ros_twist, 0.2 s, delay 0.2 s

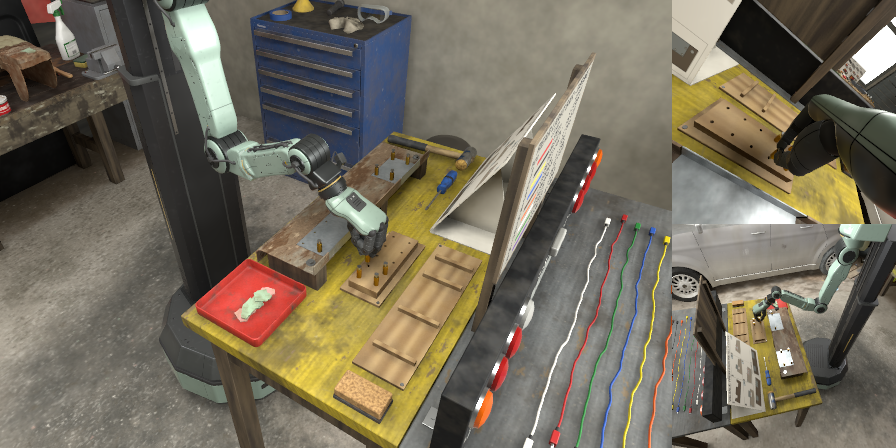R 596 130 878, 7 3 -100, 94 35 7, 0, tips 18 43 148, 22 65 150, 8 52 78, -13 50 69. Base. Camera 1221 -414 1628, -63 46 -63, 60 80 -1

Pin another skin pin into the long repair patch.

twist: {linear: {x: -0.104, y: 0.024, z: 0.170}, angular: {x: 0.00, y: 0.00, z: 0.00}}
gripper: {position: 0.000}
thumb: {thumb_x: 0.000, thumb_y: 0.004, thumb_z: 0.000}
index: {index_x: 0.000, index_y: 0.000, index_z: 0.000}
middle: {middle_x: 0.000, middle_y: 0.005, middle_z: 0.000}
ring: {ring_x: -0.005, ring_y: 0.009, ring_z: -0.003}
cmd_vel: {linear: {x: 0.000, y: 0.000}, angular: {z: 0.00}}
